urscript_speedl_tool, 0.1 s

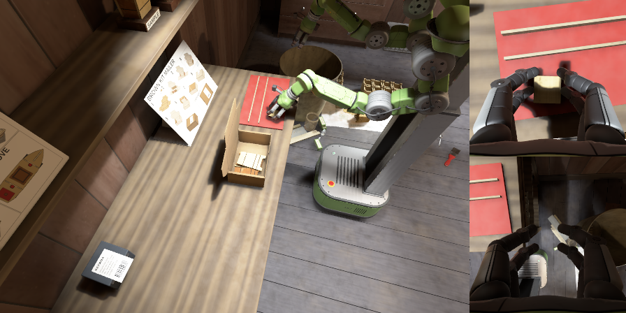R 309 846 1310, -33 94 9, 27 0 96, 32, tips 18 -24 146, 18 24 147, -18 24 146, -18 -24 147. L 159 962 927, -47 86 18, 36 0 93, 27, tips 19 21 147, 18 -22 147, -18 -32 147, -18 31 147. Base. Camera 996, -2 83 56, 100 3 0

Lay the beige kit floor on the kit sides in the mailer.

speedl(in_tool([0.000, 0.000, 0.000, 0.00, 0.00, 0.00]), a=5) # right
rq_move(191) # right
set_thumb([0.000, 0.000, 0.000]) # right
set_index([0.000, 0.000, 0.000]) # right
set_middle([0.000, 0.000, 0.000]) # right
set_ring([0.000, 0.000, 0.000]) # right
speedl(in_tool([0.000, 0.000, 0.000, 0.00, 0.00, 0.00]), a=5) # left
rq_move(241) # left
set_thumb([0.000, -0.053, -0.022]) # left
set_index([0.000, 0.074, -0.032]) # left
set_middle([0.000, 0.079, -0.024]) # left
set_ring([0.000, -0.069, -0.024]) # left
set_base([0.000, 0.000, 0.00])
